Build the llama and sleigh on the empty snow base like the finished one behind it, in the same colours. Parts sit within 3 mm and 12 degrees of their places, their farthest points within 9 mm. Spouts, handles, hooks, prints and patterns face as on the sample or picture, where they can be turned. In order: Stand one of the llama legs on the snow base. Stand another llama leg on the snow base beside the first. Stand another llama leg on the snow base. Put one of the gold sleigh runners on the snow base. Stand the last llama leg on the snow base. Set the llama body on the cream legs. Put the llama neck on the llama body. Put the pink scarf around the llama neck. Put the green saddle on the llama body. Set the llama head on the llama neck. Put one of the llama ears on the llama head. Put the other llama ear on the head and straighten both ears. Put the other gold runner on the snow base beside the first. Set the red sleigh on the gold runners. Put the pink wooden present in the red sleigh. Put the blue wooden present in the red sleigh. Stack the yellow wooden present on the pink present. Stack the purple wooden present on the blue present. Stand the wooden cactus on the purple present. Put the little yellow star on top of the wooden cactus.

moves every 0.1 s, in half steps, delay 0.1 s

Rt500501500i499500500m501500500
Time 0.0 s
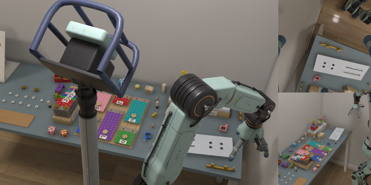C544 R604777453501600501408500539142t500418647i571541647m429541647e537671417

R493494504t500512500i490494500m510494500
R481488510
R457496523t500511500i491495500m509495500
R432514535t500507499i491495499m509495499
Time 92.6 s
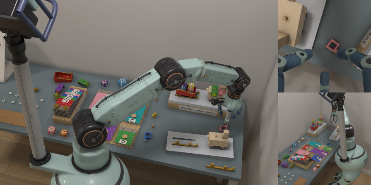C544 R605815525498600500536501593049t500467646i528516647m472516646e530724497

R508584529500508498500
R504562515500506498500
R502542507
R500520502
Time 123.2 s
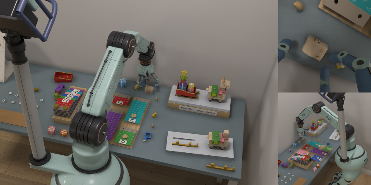C544 R506829604500600500406500534055t500430646i516509647m484510647e480715539

Rt500510500
Rm501499500
hold
hold
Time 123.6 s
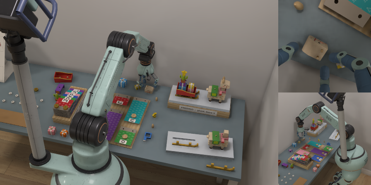C544 R506829604500600500406500534046t500442647i515509646m485509647e480715538

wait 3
R498516500
R496532499
R498536500
R500532500
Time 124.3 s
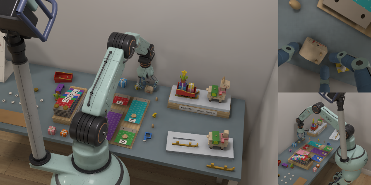C544 R506834603500600500406500534046t500442647i515509646m485509647e481718540

R500520500
hold
hold
hold
Rt500507500i496498500m504497500
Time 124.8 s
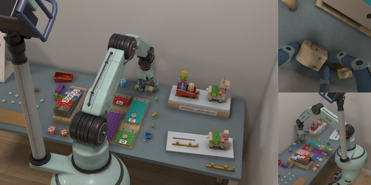C544 R506837603500600500406500534046t500442647i515509646m485509647e481719541

hold
Ri496498500m505497500
Rt500505500i496497500m505497500
Rt500501500i496497500m501500500
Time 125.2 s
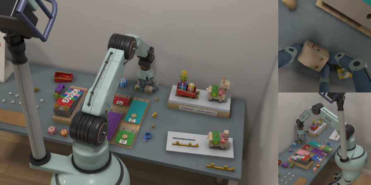C544 R506837603500600500406500534036t500448647i511507647m489506647e481719541

Ri499499499m501499499
Rt500513499i487492492m514491491
Rt500526496i475485480m526484480
Rt500535491i469481471m532481471
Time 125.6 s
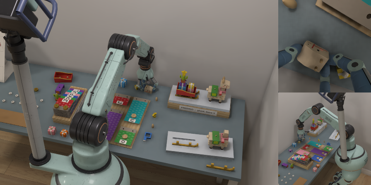C544 R506837603500600500406500534029t500449647i507505645m494505645e481719541

Rt500535491m528482474
Ri471482473m529481472
hold
hold
R501482496
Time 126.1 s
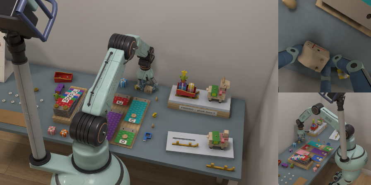C544 R506837603500600500406500534027t500450646i505505644m496505644e481719541

R506460491
R523442475
R540432454498498500500
R554426439
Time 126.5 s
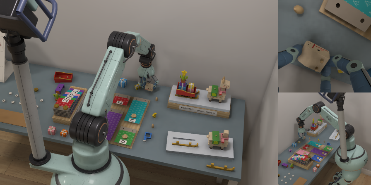C544 R509827599500600500406500534027t500450646i505505644m496505644e482710535

R560424430498496500500
R561424426
R564426423499496498500
R566436421499496498500
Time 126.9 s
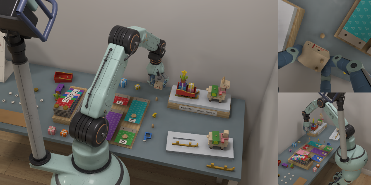C544 R521812586500600500405500532027t500450646i505505644m496505644e485699525

R569448418498496500500
R574466415498496500500
R580480408498494500500
R578488406498494500500
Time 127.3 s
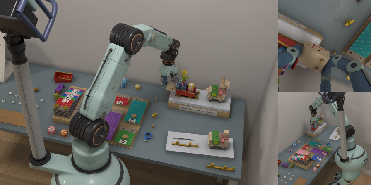C544 R539801566501600500404501528027t500450646i505505644m496505644e490690511

R578488406499496498500
R578490408499496498500
R578492408499494498500
R578492408
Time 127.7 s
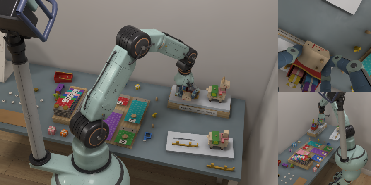C544 R554798548502600499403502525027t500450646i505505644m496505644e495688505

R578494408498496500500
R580496406496494499500
R582496407497494497500
R580498406499496498500
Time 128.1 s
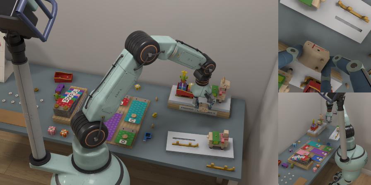C544 R574797525503600498402503520027t500450646i505505644m496505644e506690495

R578498408499496498500
R572502415499496498500
R561508426499496498500
R543520449
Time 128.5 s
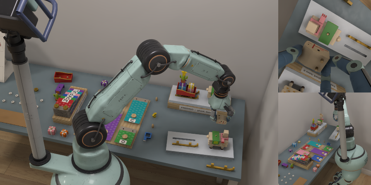C544 R589797507504600498402504517027t500450646i505505644m496505644e513694489

R520528476
R506520493
hold
hold
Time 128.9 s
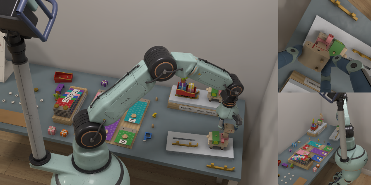C544 R596801500504600497401505516027t500450646i505505644m496505644e518698486

hold
R500500500
R500504500
R498506500500498500500
R498508500
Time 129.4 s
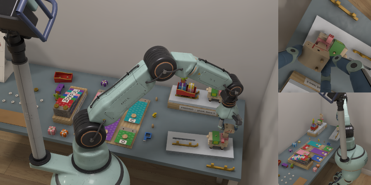C544 R596802500505600497401505516027t500450646i505505644m496505644e518698486

R498508501
R498510501
R500512500
R500512500
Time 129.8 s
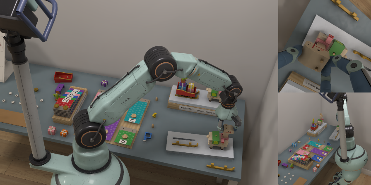C544 R595803500505600497401505516027t500450646i505505644m496505644e518698487

R498514501
R498512501
R498510501
R498512501
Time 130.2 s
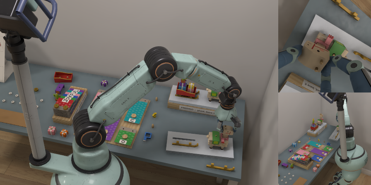C544 R595805500505600497401505516027t500451646i505505644m496505644e518699487

R498516501
R500518500
R498518500
R499522498
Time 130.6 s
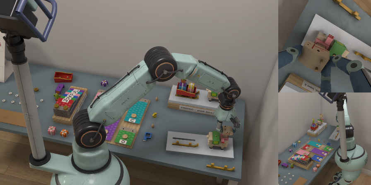C544 R595807501506600497401506515026t500450646i505505644m496505644e519699487

R500520500
R500516500
hold
hold
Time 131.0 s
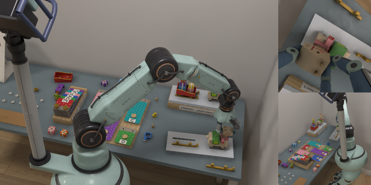C544 R595809501505600497401506515026t500451646i505505644m496505644e519700487

hold
hold
hold
hold
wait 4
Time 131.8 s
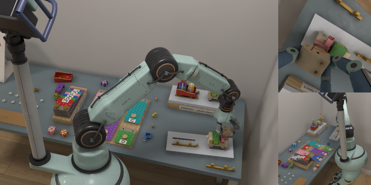C544 R595809501505600497401506515026t500451646i505505644m496505644e520700487

hold
hold
hold
hold
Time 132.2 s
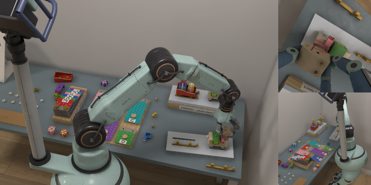C544 R595809501505600497401506515026t500451646i505505644m496505644e520700487

hold
hold
hold
hold
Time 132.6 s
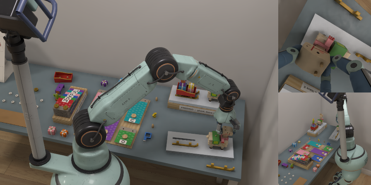C544 R595809501505600497401506515026t500451646i505505644m496505644e520700487

hold
hold
hold
hold
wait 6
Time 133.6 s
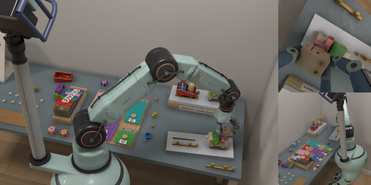C544 R595809501505600497401506515026t500451646i505505644m496505644e520700487

hold
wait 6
R500500500
R500498500
R500498500
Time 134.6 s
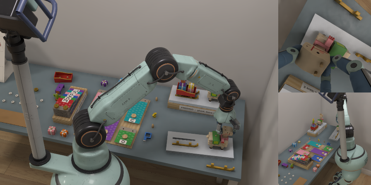C544 R595809501505600497401505515026t500451646i505505644m496505644e520700487

hold
hold
hold
hold
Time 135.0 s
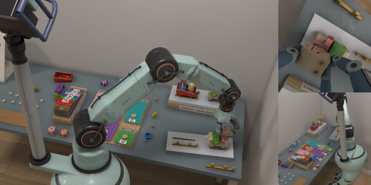C544 R595809501505600497401505516026t500451646i505505644m496505644e520700487

hold
Rt500519497i481487485m519486485
Rt500492500i511504502m489504502
Rt500489499
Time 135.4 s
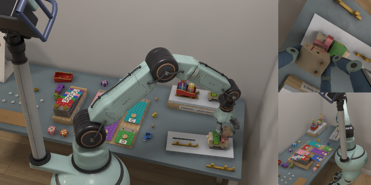C544 R595809501505600497401505516027t500450646i506505644m496505644e520700487

Rt500488499m489504502
Rt500494499i509504502m489504502
Rt500503501i503502501m495502501
Rt500506501m498501500
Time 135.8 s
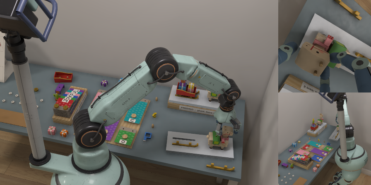C544 R595809501505600497401505516049t500439645i516509646m485509646e520700487

Rt500506501i499500500
hold
hold
hold
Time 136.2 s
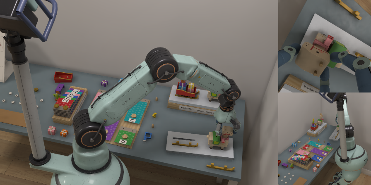C544 R595809501505600497401505516047t500445647i517510647m483510646e520700487

R500480500
R502458500
R511438498502500500500
R520434495501500502500
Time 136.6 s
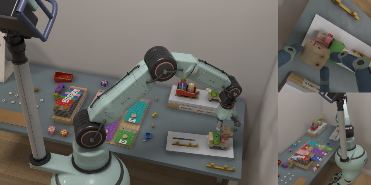C544 R595803501505600497401505516046t500445647i517510647m483510646e518699487

R529462491502498507500
R531498491504496509500
R522510493
hold
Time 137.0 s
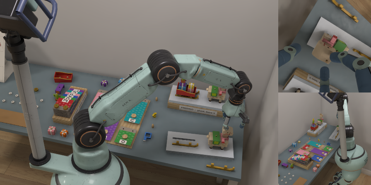C544 R601797499500600500401500514046t500445647i517510647m483510646e522702484

hold
hold
Rt500511500i492495500m508495500
Rt500519502m508495501
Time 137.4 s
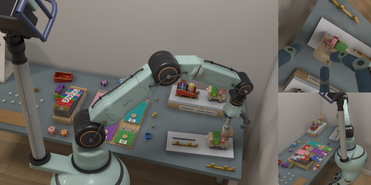C544 R601797499500600500401500514044t500447647i516509647m484509647e522702484

Rt500511505i492495500m508495501
Rt500511504i495497499m506497499
Rt500514502i497498500m504498499
Rt500519499
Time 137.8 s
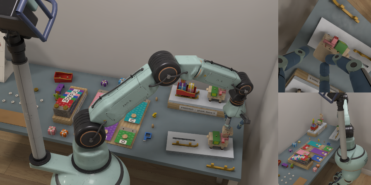C544 R601797499500600500401500514020t500465651i508505647m492505647e522702484

Rt500520498
Rt500520496
hold
hold
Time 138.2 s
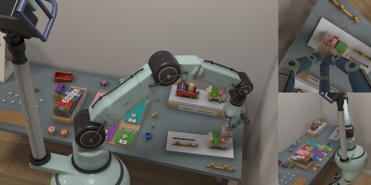C544 R601797499500600500401500514004t500486648i507504647m493504647e522702484

Rt500503499
hold
Rt500505500i496498500m504498500
R500504500t500508496i490494494m509495495
R502508500t500518489i478487483m521488484
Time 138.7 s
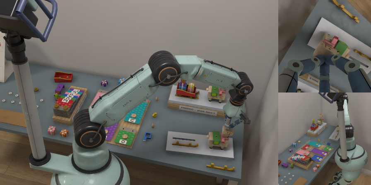C544 R601797499500600500401500514000t500492648i507504648m493504647e522702484

R502512500t500514492i482490488m517490489
R500512500t500506497i492495496m508496496
R498512500t500504499i495497498m504497498
R500512500t500504498i495497497
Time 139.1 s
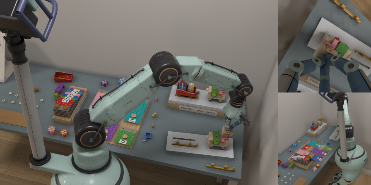C544 R601799499500600500401500514000t500493647i506503647m494504647e523703485

R500512500t500504498i494497497
R498514501
R498516501
R498520500i495498497
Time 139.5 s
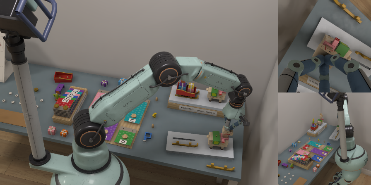C544 R601800499500600500401501514000t500492647i506503647m493503647e523703485

R498526500
R498528500i495499498
R502502500t500515491i482492489m517491489
Rt500525483i471485476m528484476
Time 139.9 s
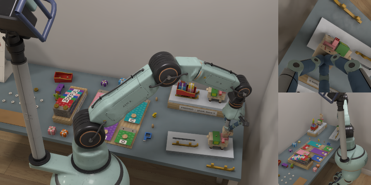C544 R601800499500600500401500514000t500493647i506503646m494503646e523703485

Rt500529479i465481467m534481468
hold
hold
Rt500528480i466481468
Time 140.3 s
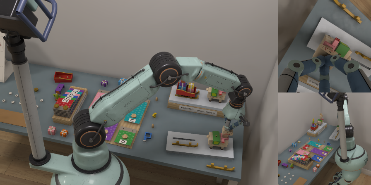C544 R601800499500600500401500514000t500494646i505503646m495503646e523703485

R500498500t500526481i468482470m531482470
R500490500t500521486i474486478m525485478
R500484500t500514491i481490486m518489486
Rt500508495i489494493m510493493
Rt500501498i498498498m501498498
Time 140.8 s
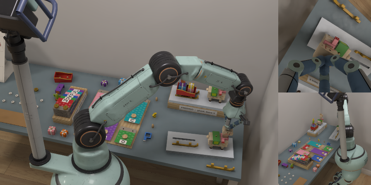C544 R601798499500600500401500514000t500493646i505503646m494503646e522702484

hold
Rt500502498
R498492501t500502499i498499499m502498499
R494476507t500497500i503502500m497501500
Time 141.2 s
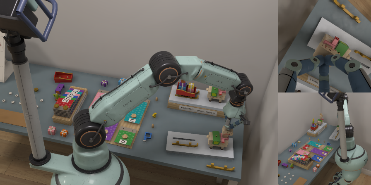C544 R601798499500600500401500514000t500491646i506503646m493503646e522702484

R482466522t500490501i510506501m490505501
R455472549t500487501i513507501m488506501
R433488572502498500500t500490500i510506501
R419502587t500496500m495503500
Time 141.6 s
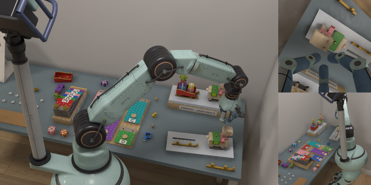C544 R594792507500600500401500514020t500481647i515508647m484507646e518698487

R416512591500496502500i501501500m499502500
R416516591t500501500
R416518591500498500500m501501500
R416520591500498500500i499500500m501500500
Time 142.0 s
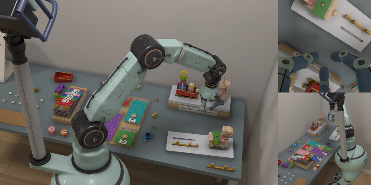C544 R573795529500600500401500511025t500480646i518510647m482510647e504690497

R416522593502496500500t500501500
R419524589
R419526589501498502500t500501500i499499500m501500500
R419526589500498502500
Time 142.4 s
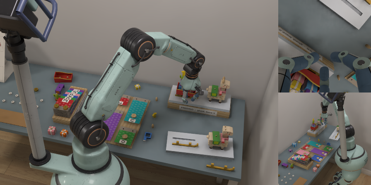C544 R557800546500600500400500509024t500480646i517510647m482509646e498689504

R417530589500496500500
R419532587
R421538588502498500500
R424552585502498500500
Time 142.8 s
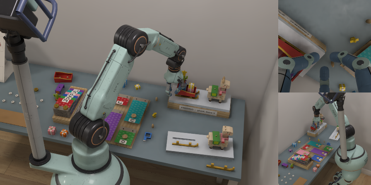C544 R538807566500600500400500507022t500481646i517509647m483509646e492692513

R433564572502498500500
R444576561
R461572544502498500500
R477560527
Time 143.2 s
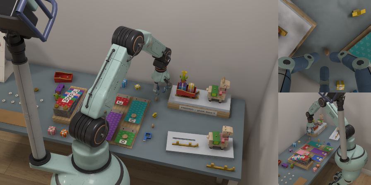C544 R523823582500600500400500506022t500481646i517509647m483510646e488703527

R489540510
R498520501
hold
R500498500500500500500
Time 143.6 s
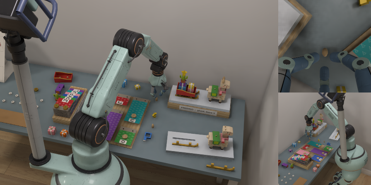C544 R522829583500600501400500506022t500481646i517509647m483510646e489706529

hold
hold
R500516498
R499534498498498500500
R499538498
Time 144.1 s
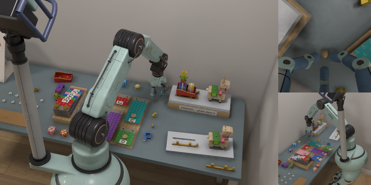C544 R522832583500600500400500505022t500481646i517509647m483510646e489708530

R500534500
R500520500
hold
hold
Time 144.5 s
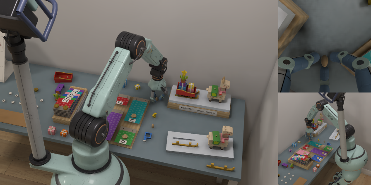C544 R522837582500600500400500505022t500481646i517509647m483510646e490711532

R500500500
Rt500504500i495497500m504498500
hold
Rt500505500i495497499m504498500
Rt500505500i494497499m504498500
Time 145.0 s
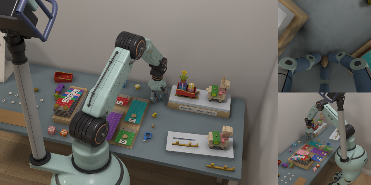C544 R522837583500600500400500505014t500485646i513507647m486508647e490711532

Rt500504500i495497500m504498500
Rt500505500m504498500
Rt500505497i493496496m507496496
Rt500516491i480488485m521488486
